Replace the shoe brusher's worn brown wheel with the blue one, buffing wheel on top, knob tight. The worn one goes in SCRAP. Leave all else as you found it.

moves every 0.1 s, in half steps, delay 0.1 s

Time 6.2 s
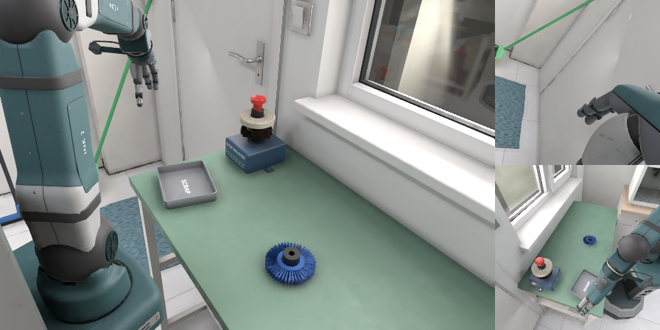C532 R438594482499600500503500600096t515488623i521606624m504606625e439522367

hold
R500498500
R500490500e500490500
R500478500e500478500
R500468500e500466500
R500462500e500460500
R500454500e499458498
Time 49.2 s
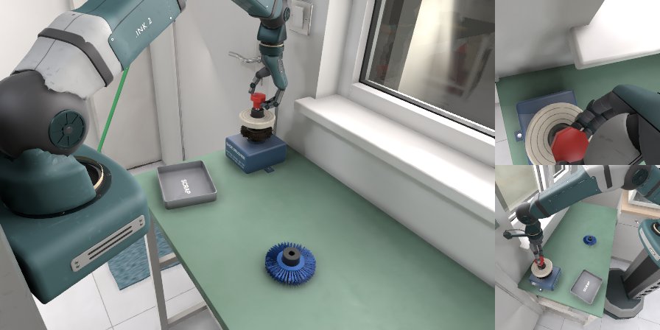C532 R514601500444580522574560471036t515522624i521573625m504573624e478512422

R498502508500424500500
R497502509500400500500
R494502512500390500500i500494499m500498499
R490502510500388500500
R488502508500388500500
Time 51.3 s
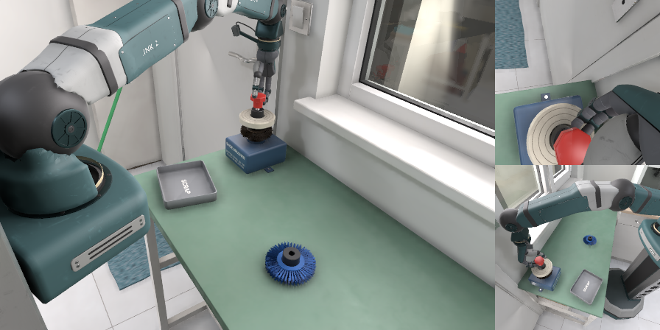C532 R513602501481582447528557577060t515510624i521585625m504585625e477525428

R497494492552510476500i500498501
R496494491555512474500
R498496489551512479500m500499500
R499500491543512485500
R499502496526508492500
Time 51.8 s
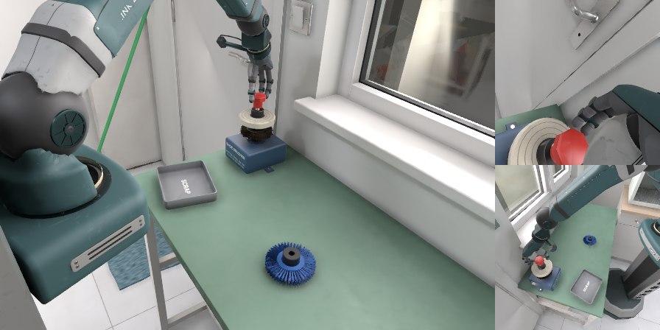C532 R513600501497599488544512589063t515508624i521585626m504586626e470497414

R499500498
hold
hold
Rt500512501i500490500m500489500
R500502500t500513501i500489500m500488500
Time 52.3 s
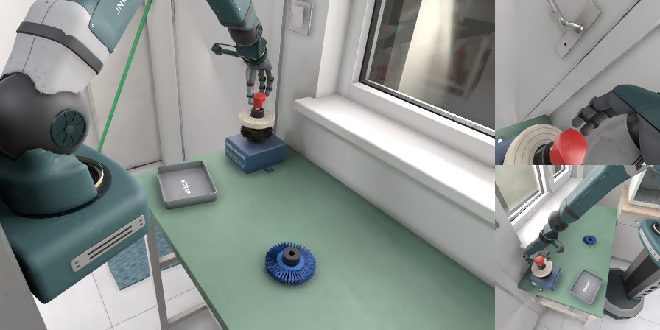C532 R513600501500600500547500588062t515508624i521585626m504585626e469494412

Rt500511500i500489500m500487500
Rt500510500m500494500
R500500500t500504499i500496499m500498499
Rt501517496i499489497m501495497
Rt502529491i499481495m501490496
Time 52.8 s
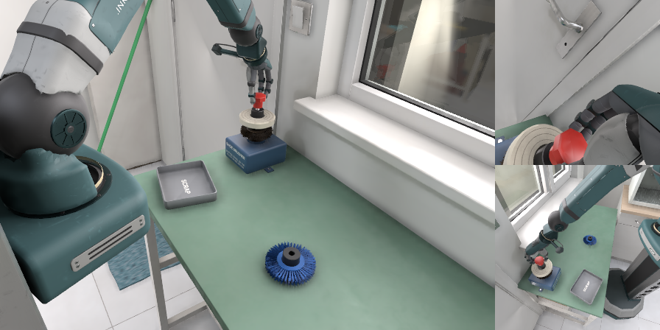C532 R513601501500600500547500588041t515519625i521575626m504574626e469494412

Rt503532489i499479494m501489496
R500500500t503533489i499477494m500486497
Rt502527492i499481495m500488497
Rt501523494i499483496m500490497
R500498500m501490497
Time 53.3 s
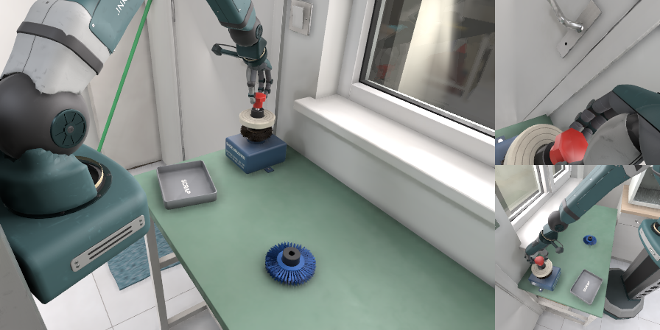C532 R513601501500600500547500588038t516520624i521574625m504573625e469494412

R500496500
R500492500
R500492500
hold
hold
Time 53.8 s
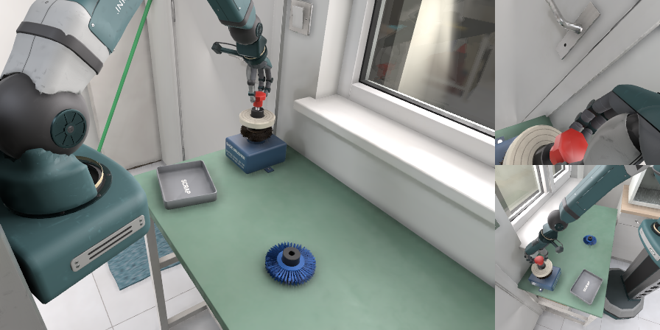C532 R513600501500600500547500588039t516520624i521574625m504573625e469494412

hold
R499480498
R499462496
R499460477500502500500
R497474453500504500500
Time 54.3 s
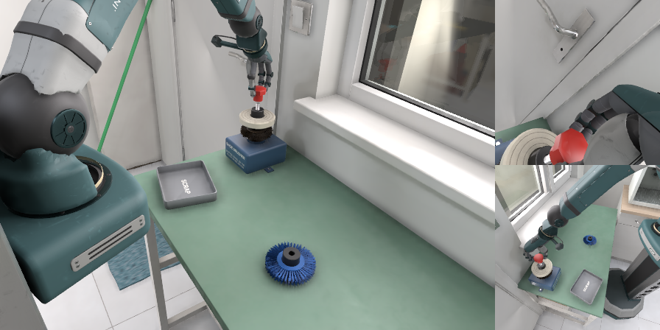C532 R512594499500600500548500588039t516520624i521574625m504573625e468490408

R496492430500506500500
R493512412500506500500
R493532405500508500500
R492548404498508501500t501526493i500483496
R493556405498508501500t501527492i500482496m501489497
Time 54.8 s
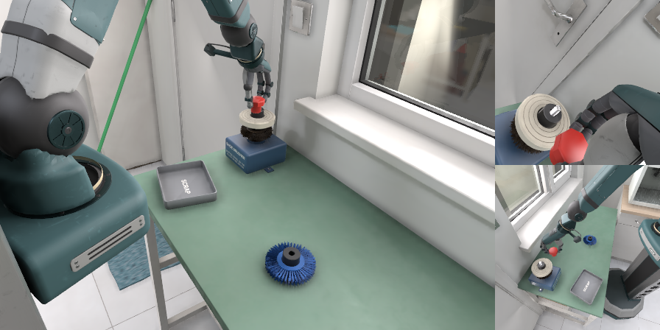C532 R510599476500600500553500585039t516520624i521574625m504573625e466482398

R495560409498510501500
R495560409500510500500
R495560409500510500500
R495560409498510501500t501524494i499484497m500490498
R495562409498512501500
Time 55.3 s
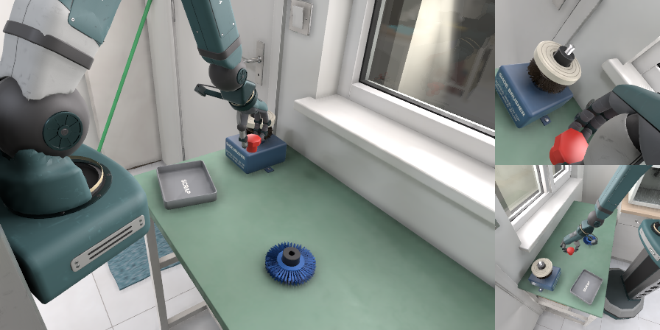C532 R508613454500600501561499580038t515520624i522573625m504573625e469482396

R495562409500512500500
R495564411500514500500
R497570425500512500500
R498576441498510501500
R499576464498506501500
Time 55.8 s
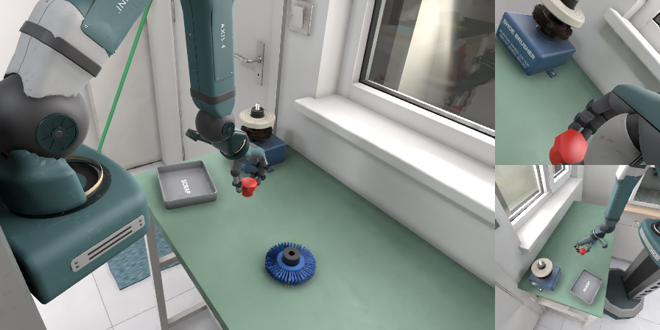C532 R506631432500600501569500572039t515520624i522573626m504573626e480490399

R499568481
R502552492
R502532496
R502516499
R500504500
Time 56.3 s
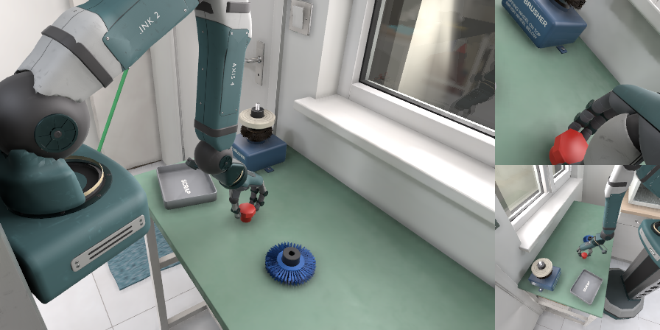C532 R506646428500600500571500571039t515520624i522573626m504573626e490504406

R500500500500500500500
hold
Rt502519496i499488497m500493497
Rt501506499i500496499m500497499
R500498500t500499500i500501500m500501500
Rt500497500i500503500m500503500
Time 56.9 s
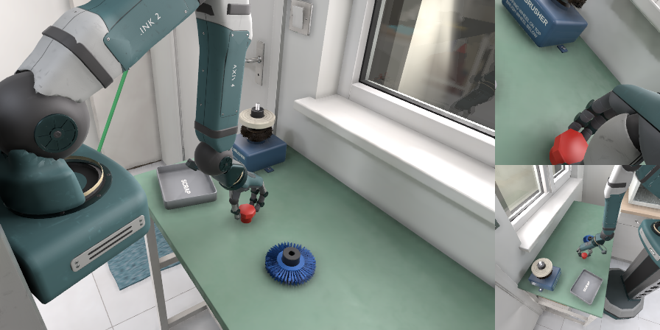C532 R506646428500600500571500571040t515518624i522574626m504574626e490505407

Rt500496500i500505500m500505500
Rt500494500i500508500m500507500
Rt500496500i499505500m500505500
Ri499502500m500502500
Rt500501500
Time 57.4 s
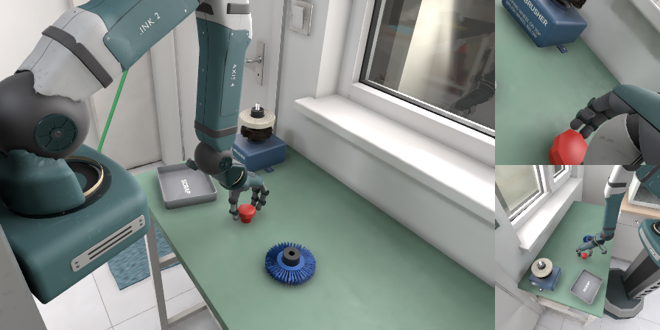C532 R506646428500600500571500571054t515512624i522581626m504581626e490505406

Rt500501500
R500496500
R500478500
R501456502
R501430512500498500500
R502414528500494500500
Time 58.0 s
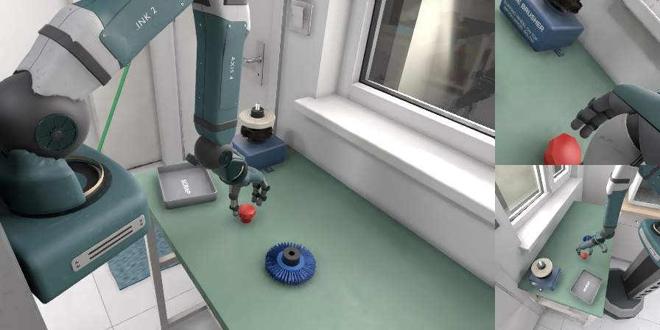C532 R506639428500600500571500571053t515513624i521581626m504581626e485496402

R503416554500490500500
R504428577500488500500
R507438592500486500500
R508444596500486500500
R506446598500488500500
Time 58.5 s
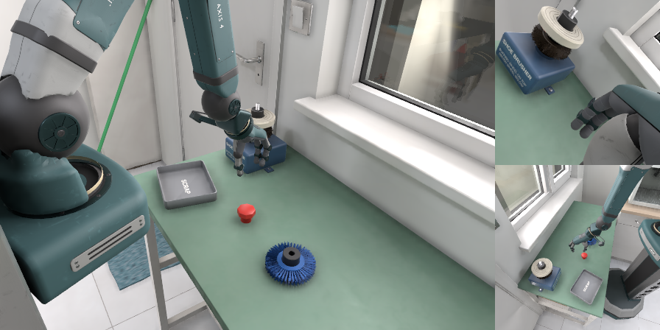C532 R508620444500600500564500577053t515513624i521581626m504581626e474485397

R505446599500488500500
R505446599500488500500
R506446598502490499500
R506448598503492501500
R506452600500492500500
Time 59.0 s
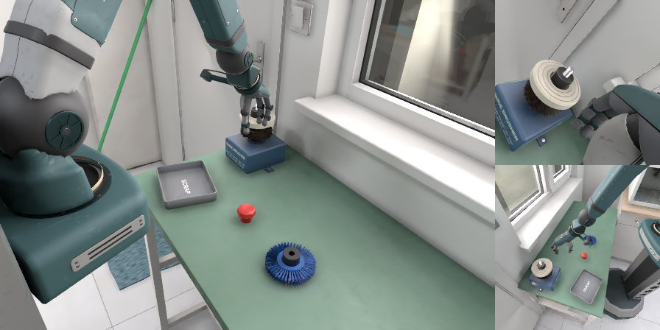C532 R510606470500600500555500584053t515513624i521581626m504581626e468483399

R505464603500490500500
R506480600502492499500
R507500585502494499500
R504520563502496499500
R502544535
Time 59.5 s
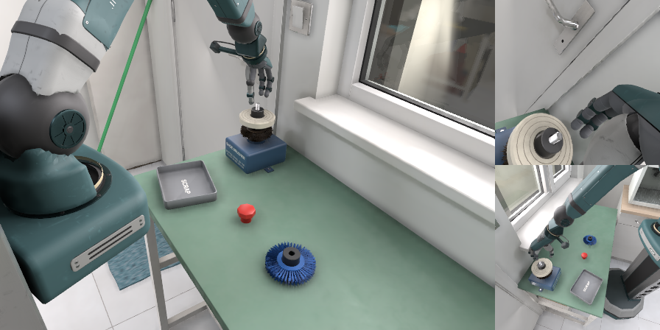C532 R512598496500600499548501588053t515513624i521581626m504581626e468491409

R499560513
R498556501500500500500
R499542498
R500522500
hold
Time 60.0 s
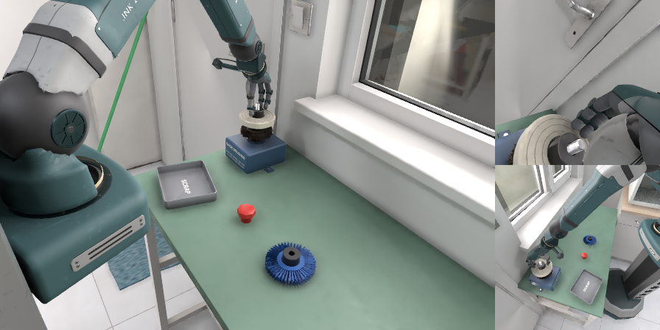C532 R513611501500600499547501588053t515513624i521581626m504581626e471499416

hold
hold
R499498498t500512500i500488500m500487500
hold
Rt500511500i500487500m500487500
Rt500503500m500497500
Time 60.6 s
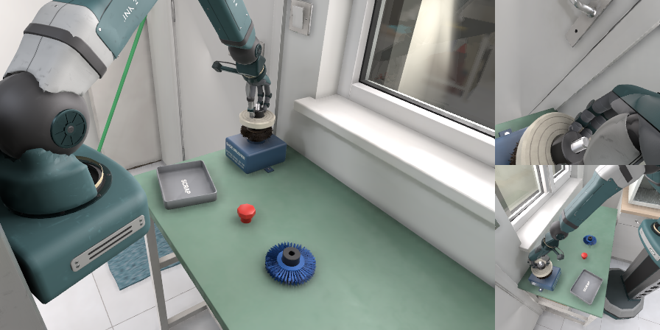C532 R512612501500600500547500588035t515521625i521572626m504571626e471500416

R502498499t501510498i500492498m501496498
R501494497t502523493i499485495m501492496
R499476498t503531488i499479492m501489495
R499456498m500489496
R500436500t502533488i499477492m500486495
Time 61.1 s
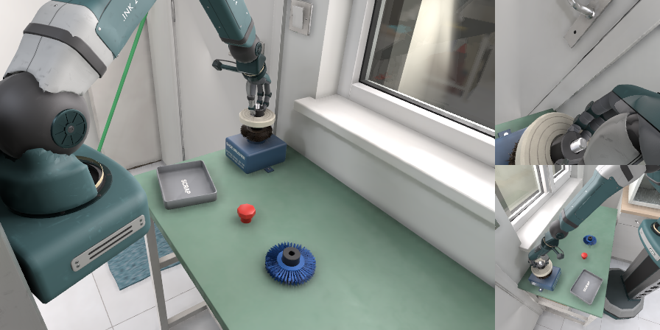C532 R513609501500600500547500588030t516524624i521569626m504569625e471498415

R501422497
R502426489
R504442478500502500500
R508468455500506500500t503531489i499479493m501488496
R513496435500508500500
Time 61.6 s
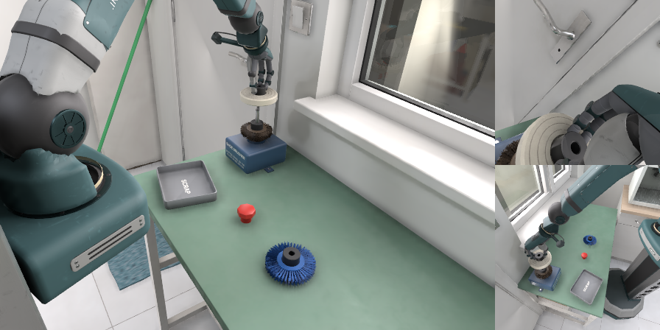C532 R513592498500600500548500588029t515524624i522568625m503568625e467489407

R515524419500510500500t502530490
R514548415500510500500
R515566419498510501500t502529491i498480494
R516576428498510501500i498481494m501489497
R516582431500510500500t502528491
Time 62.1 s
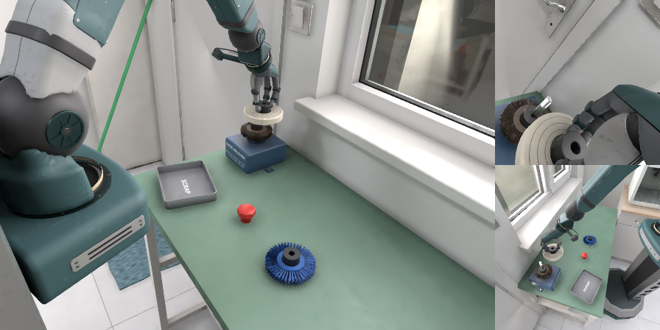C532 R516600478500600500556500583029t515524624i522568625m503568625e469485400

R514584429500510500500
R513584430500510500500t502527491i499482494
R513584435500510500500
R511586446500510500500t502526492i499483495m501490496
R508586458500506500500
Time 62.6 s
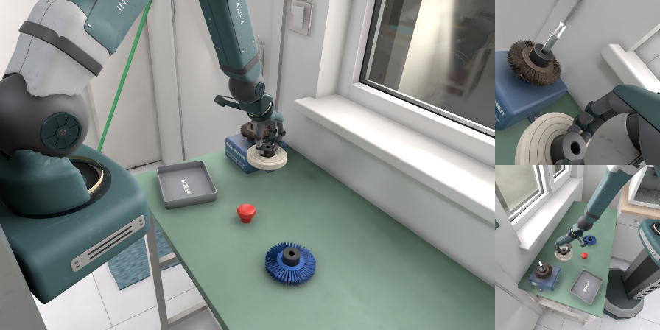C532 R519623460500600500564500577030t515523624i521568625m504568626e478492404

R506578474500504500500
R504568488
R504550495
R502532499
R501514497
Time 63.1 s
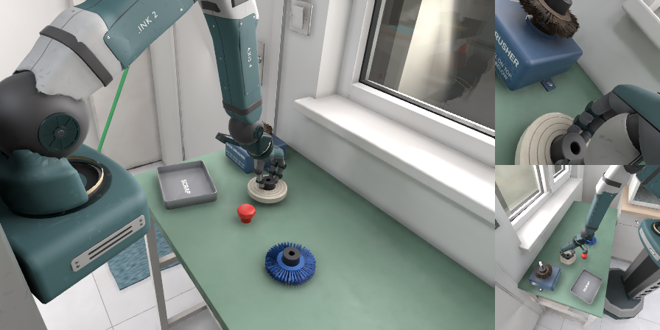C532 R521642454500600500566500575030t515523624i521568625m504568626e487506410

R500502500500500500500
hold
R500500500
Rt501520494i499487496m500492497
Rt500507499i500495499m500497499
Rt500499500i500501500m500501500
Rt500497500i500503500m500503500
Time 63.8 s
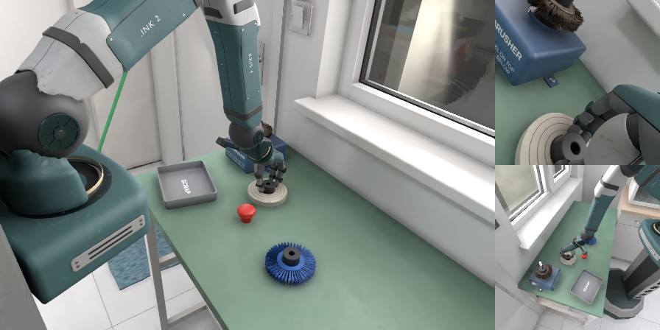C532 R521645454500600500566500575031t515523624i521568625m504568626e488507411

Rt500496500i500505500m500505500
Rt500489500i500512500m501513500
Rt500492500i500510500m501510500
Rt500496500i499506500
hold
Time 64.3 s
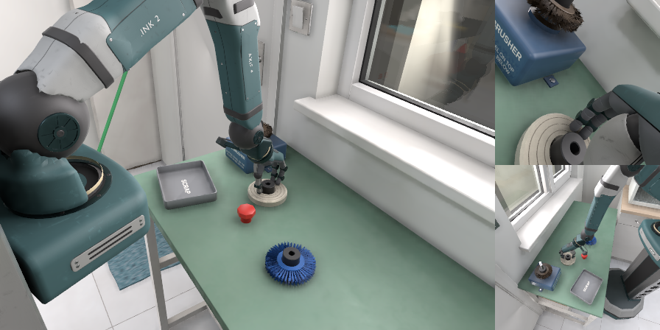C532 R521644454500600500566500575052t515513624i522580626m504580626e488507411

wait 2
R500498500i500499500
R500496500
R500480500
R500460500
R499436506500498500500
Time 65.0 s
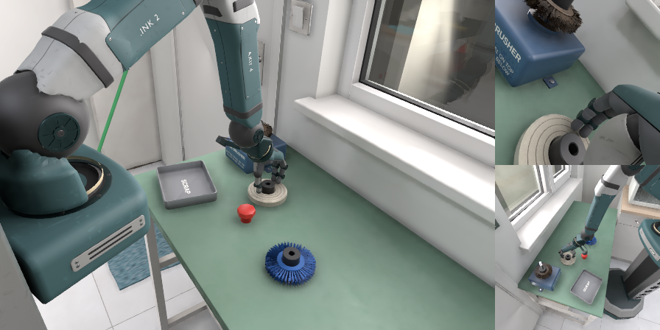C532 R521643454500600500566500575053t515513624i521580626m505581626e487506410

R497418517500496500500
R493410536500494500500
R489414551498492501500
R488420564498490501500
R488426571500488500500
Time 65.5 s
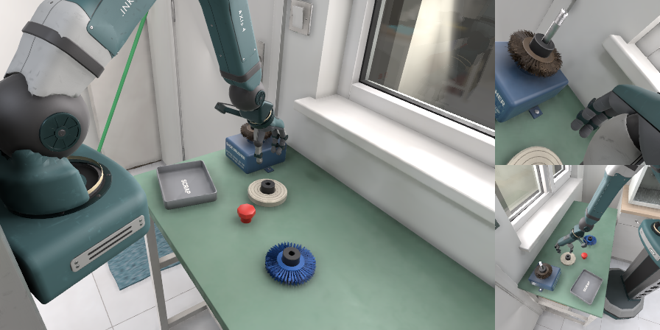C532 R519622461500600500563500578053t515513624i521580626m505581626e478492403

R486428575500488500500
R486430578500490500500
R483436582500490500500
R483446585500488500500
R482464587502490499500
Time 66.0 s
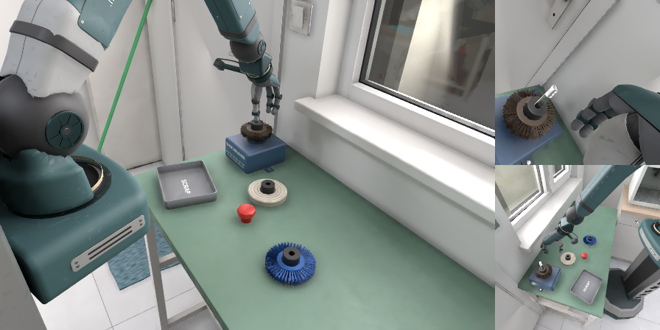C532 R516601483500600499553501585053t515513624i521580626m505581626e469487404

R485484583502490499500
R487510565500492500500
R491532543
R496554522
R498570508502500499500
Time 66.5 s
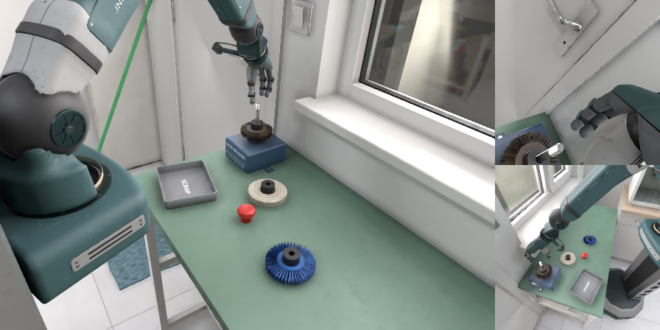C532 R513601500500600499548501588053t515513624i521580626m505581626e469494412

R498578501
R499574498
R499558498
R500540500
R500520500
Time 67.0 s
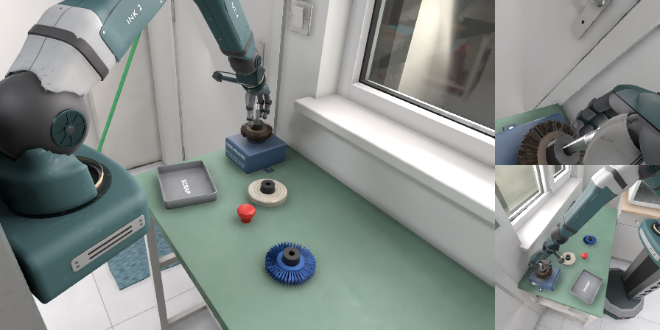C532 R513619501500600500547500588053t515513624i521580626m505581626e473504419

hold
hold
hold
R500500500500500500500t500506500i500494500m500493500
Rt500512500i500488500m500487500
Rt500512500i500488500m500487500
